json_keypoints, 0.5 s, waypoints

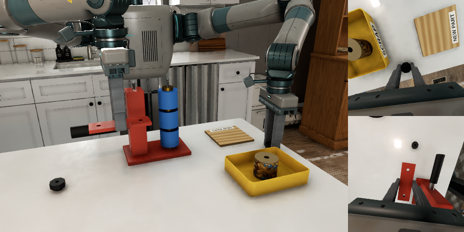R 697 -107 162, 0 0 -100, -100 -9 0, 44. L 639 327 16, 0 0 -100, -100 6 0, 32. Base. Camera 1287 -101 388, -92 19 -35, 21 98 -2
{"right": {"points": [697.2, -107.1, 282.1, 728.8, -104.1, 162.1, 665.4, -110.1, 162.1]}, "left": {"points": [639.1, 327.0, 135.9, 612.8, 328.4, 16.0, 665.1, 325.1, 15.9]}, "base": [0.0, 0.0, 0.000]}

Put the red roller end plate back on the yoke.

{"right": {"points": [636.3, -66.7, 382.2, 662.7, -64.0, 262.2, 609.4, -69.1, 262.3]}, "left": {"points": [638.9, 326.5, 136.0, 628.6, 327.4, 16.0, 649.6, 325.8, 16.0]}, "base": [-0.3, -0.2, 0.000]}
